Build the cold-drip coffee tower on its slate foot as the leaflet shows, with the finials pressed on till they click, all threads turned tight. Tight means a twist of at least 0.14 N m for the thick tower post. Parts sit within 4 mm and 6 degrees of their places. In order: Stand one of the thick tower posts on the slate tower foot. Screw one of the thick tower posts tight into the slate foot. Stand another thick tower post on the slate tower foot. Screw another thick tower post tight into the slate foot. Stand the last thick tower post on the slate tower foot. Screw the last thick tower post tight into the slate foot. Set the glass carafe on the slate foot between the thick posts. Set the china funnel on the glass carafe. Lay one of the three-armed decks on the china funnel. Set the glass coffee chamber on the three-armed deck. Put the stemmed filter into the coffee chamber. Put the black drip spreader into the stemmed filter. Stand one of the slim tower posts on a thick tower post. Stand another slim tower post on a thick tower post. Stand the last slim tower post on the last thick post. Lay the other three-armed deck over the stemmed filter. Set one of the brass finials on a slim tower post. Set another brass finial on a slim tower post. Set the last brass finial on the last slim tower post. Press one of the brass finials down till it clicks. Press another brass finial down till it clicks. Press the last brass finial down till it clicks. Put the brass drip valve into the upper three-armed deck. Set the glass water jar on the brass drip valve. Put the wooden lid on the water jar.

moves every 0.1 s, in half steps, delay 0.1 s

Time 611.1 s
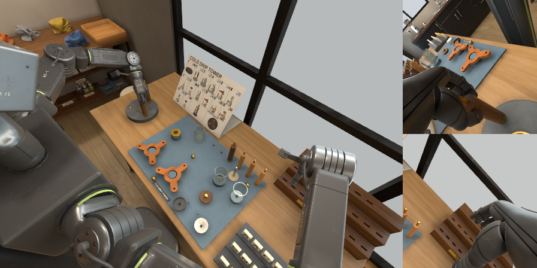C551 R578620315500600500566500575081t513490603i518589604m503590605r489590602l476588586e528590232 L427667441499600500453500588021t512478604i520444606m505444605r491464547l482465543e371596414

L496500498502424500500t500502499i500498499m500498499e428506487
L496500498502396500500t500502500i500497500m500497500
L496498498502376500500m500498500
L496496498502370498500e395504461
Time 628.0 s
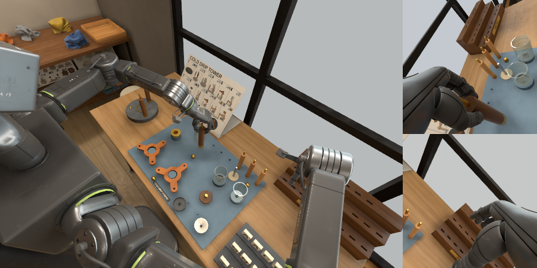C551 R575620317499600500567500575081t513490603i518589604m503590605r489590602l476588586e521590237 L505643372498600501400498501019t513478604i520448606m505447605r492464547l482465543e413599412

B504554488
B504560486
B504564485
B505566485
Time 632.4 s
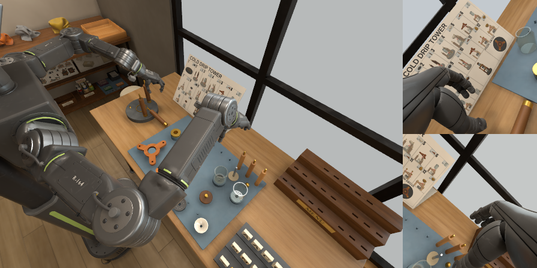C551 R530620350500600500574500567081t513490603i518589604m503590605r489590602l476588586e471590274 L448655441500600500408499462042t512488605i520433606m505433605r492466555l482467550e361607469

L494596480500454500500e550522479
L496594480500454500500e558512475
L498592480500454500500e566510469
L500586480502458500500e564512467
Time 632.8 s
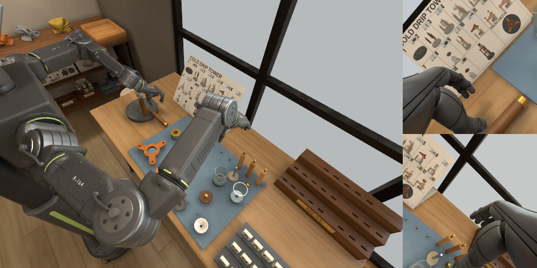C551 R530620350500600500574500567081t513490603i518589604m503590605r489590602l476588586e471590274 L447672437499600500422499438042t512488605i520433606m505433605r492466555l482467550e370610465

L500570484502466500500e560504467
L498550490502474500500e546500473
L498528494e528498484
hold
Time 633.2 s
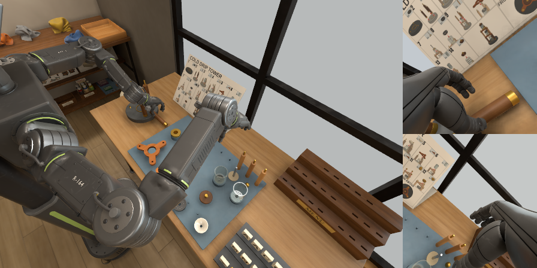C551 R530620350500600500574500567081t513490603i518589604m503590605r489590602l476588586e471590274 L448684435499600500436500423042t512488605i520433606m505433605r492466555l482467550e378611461

hold
hold
hold
hold
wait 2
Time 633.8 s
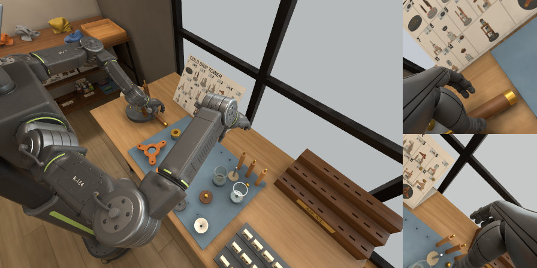C551 R530620350500600500574500567081t513490603i518589604m503590605r489590602l476588586e471590274 L448685435499600500437500422042t512488605i520433606m505433605r492466555l482467550e378611460

L498500500
hold
hold
L498498500
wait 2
L498502500
L498506500
L498512500e506500496
L500512500498498498500e510498494
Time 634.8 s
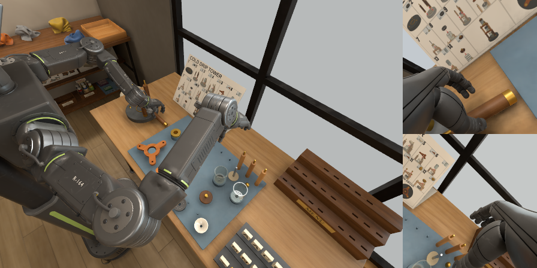C551 R530620350500600500574500567081t513490603i518589604m503590605r489590602l476588586e471590274 L448686435499600500437500422042t512488605i520433606m505433605r492466555l482467550e379611460

L500512500
L498512500
L498514500e508502494
L498514500e512500492
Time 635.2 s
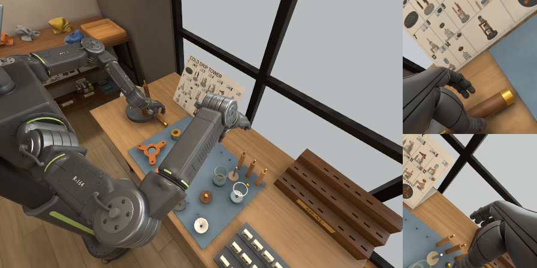C551 R530620350500600500574500567081t513490603i518589604m503590605r489590602l476588586e471590274 L448689435500600500438499422042t512488605i520433606m505433605r492466555l482467550e380611459

L500512500500498500500
L498512500
L498512500
L496512500
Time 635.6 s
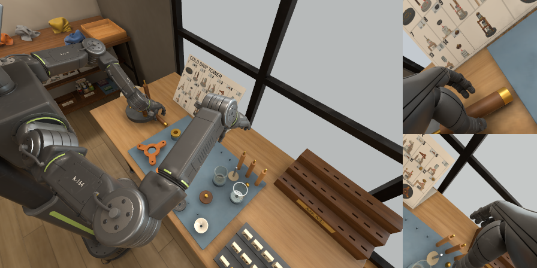C551 R530620350500600500574500567081t513490603i518589604m503590605r489590602l476588586e471590274 L449691435500600500438499421042t512488605i520433606m505433605r492466555l482467550e381612459

L498512500
L498514500
L498514500
L496514500
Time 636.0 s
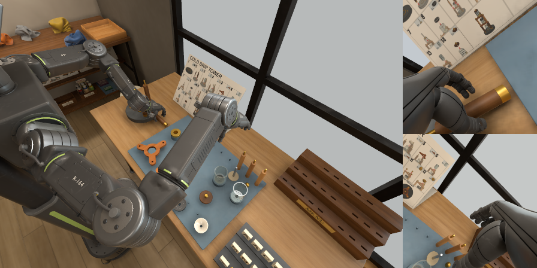C551 R530620350500600500574500567081t513490603i518589604m503590605r489590602l476588586e471590274 L449694435499600500438499421042t512488605i520433606m505433605r492466555l482467550e381614458

L496512500
L498512500
hold
hold
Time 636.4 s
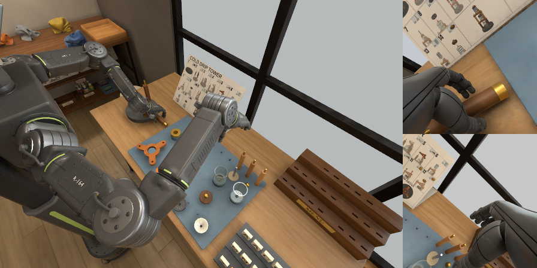C551 R530620350500600500574500567081t513490603i518589604m503590605r489590602l476588586e471590274 L449696435500600500438499421042t512488605i520433606m505433605r492466555l482467550e381615458

hold
Lt500498500i500501500
Lt500494500i500505500m500505500
hold
Lt500495500i500506500m500505500
Lt500495500i500506500m500505500
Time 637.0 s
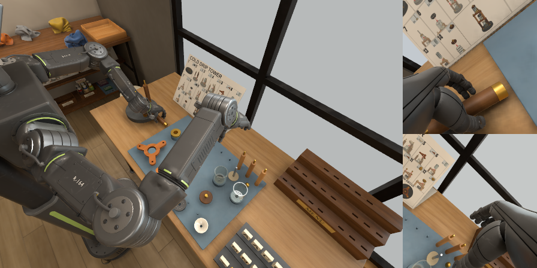C551 R530620350500600500574500567081t513490603i518589604m503590605r489590602l476588586e471590274 L449696435500600500438499421033t513483605i520438606m505437605r492466555l482467550e381615458

Lt500496500i500506500m500505500
Lt500495500i500506500m500505500
Lt500495500i500506500m500505500
Lt500500499i500501499m500505500
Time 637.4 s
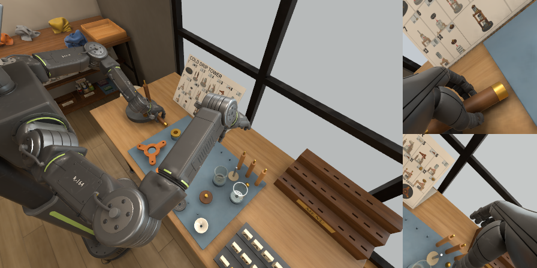C551 R530620350500600500574500567081t513490603i518589604m503590605r489590602l476588586e471590274 L449696435500600500438499421023t513479605i520444606m505444605r492466555l482467550e381615458

Lt500498499i500503499m500501500
Lt501491498i499505499m500502499l500500499
Lt501485496i499507498m500503498r500500498l500500498
Lt502482495i498509497m500506497
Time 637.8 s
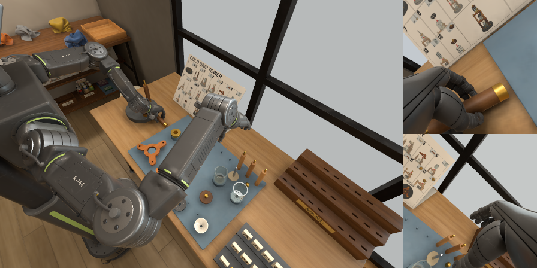C551 R530620350500600500574500567081t513490603i518589604m503590605r489590602l476588586e471590274 L449696435500600500438499421021t513478604i520445606m505445605r492466555l482467549e381615458

Lr500500497l501500498
Lt502485496l501499498
L496484500m499506498r500500498
L496464500r500500498l500500498e502474504
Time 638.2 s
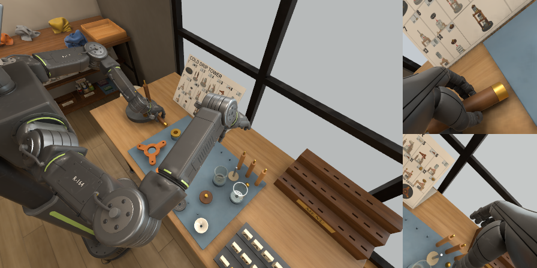C551 R530620350500600500574500567081t513490603i518589604m503590605r489590602l476588586e471590274 L449695435500600500438499421020t512478604i520445605m506445605r492466552l483467547e381615458

L496438504502506504500
L494418508508516508500i499509498r500500498l500500498e500428510
Re502498504 L490406516512528514500e500404508
L486406522516534518500r500500498l500499498e494396506
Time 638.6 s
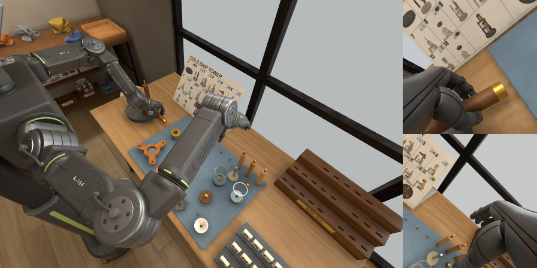C551 R530620350500600500574500567081t513490603i518589604m503590605r489590602l476588586e471590274 L448683436496600503432500426020t512477604i520445606m505445605r492466550l482467545e381604460

L484408528520538520500e482406508
L482414532522538518500e478418506
L481418536522538518500r500499499l500499499
L479422536522538516500
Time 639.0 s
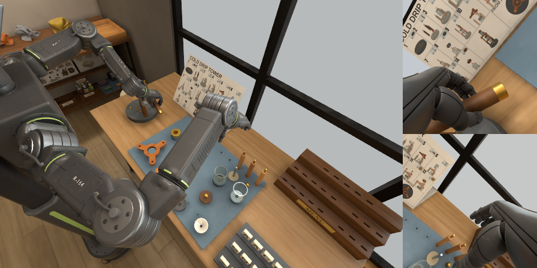C551 R530620350500600500574500567081t513490603i518589604m503590605r489590602l476588586e471590274 L445670441489598516419500441020t512477604i520445606m505445605r492466548l482466543e377588461

L477424536524538514500
L477426536524538512500
L477430536524538512500r499499499
L475432536526538510500
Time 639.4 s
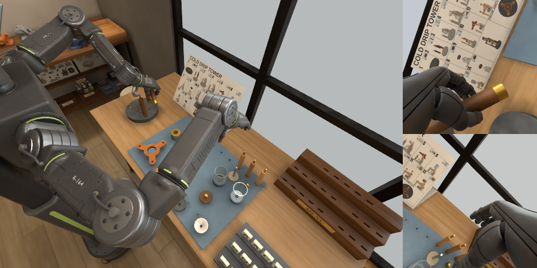C551 R530620350500600500574500567081t513490603i518589604m503590605r489590602l476588586e470590274 L442657448486594532408500462020t512477604i520445606m505445605r492465548l482465543e369578463

L471436536526538508500
L467440536526538506500
L460448533526538506500
L456456531528538504500e422498519
